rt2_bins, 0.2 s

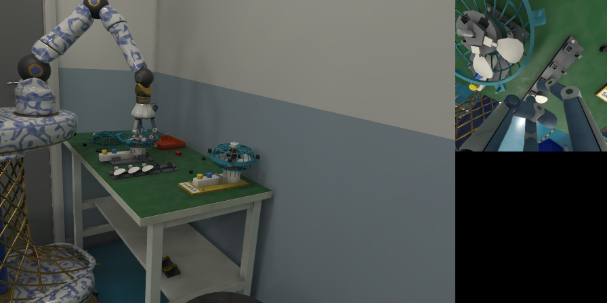R 339 -291 131, 2 2 -100, -29 -96 -3, 29, tips 0 28 102, 17 10 147, -17 9 146. Base. Camera -667 -1376 509, 81 53 -27, 57 -82 9

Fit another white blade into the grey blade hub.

0 117 112 100 125 131 120 204 128 128 128 128 128 128 128 128 128 128 128 128
